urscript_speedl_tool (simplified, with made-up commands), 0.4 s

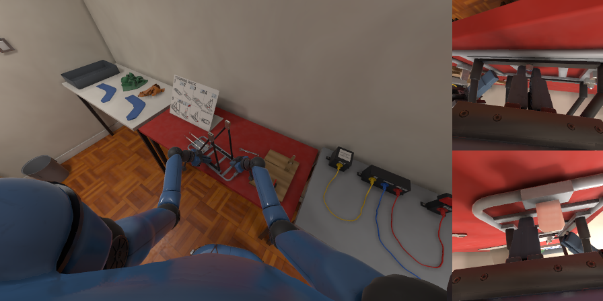R 39 780 513, -52 71 48, -68 0 -74, 0. L -109 768 535, 69 66 30, -40 0 92, 9. Base. Camera 805, 0 78 62, 100 0 0

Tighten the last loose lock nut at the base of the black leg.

right: speedl(in_tool([0.000, 0.000, 0.000, 0.00, 0.00, 0.00]), a=5)
right: rq_move(254)
left: speedl(in_tool([0.000, 0.002, 0.000, 0.00, -0.01, 0.00]), a=5)
left: rq_move(190)
set_base([0.000, 0.000, 0.000])
